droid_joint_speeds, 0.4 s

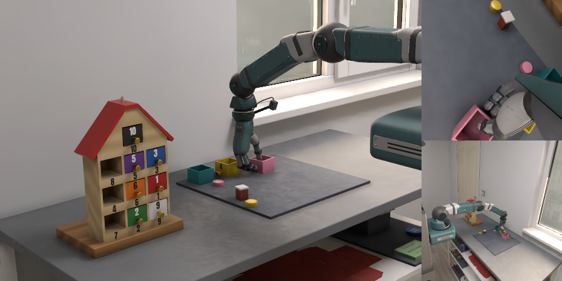R joints -2 82 38 61 -98, 718 -9 45, 11 -59 -80, -15 78 -60, 19, tips 15 30 125, 21 64 125, 4 64 125. Torso joints 789. Base. Camera -755 1270 638, 77 -58 -26, -61 -79 -3

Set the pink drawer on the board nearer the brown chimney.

[0.00, 0.01, -0.02, 0.00, 0.00, 0.90, 0.000, 0.017, -0.003, 0.000, -0.010, 0.000, 0.000, -0.008, -0.001, 0.000, 0.000, 0.000, 0.000]
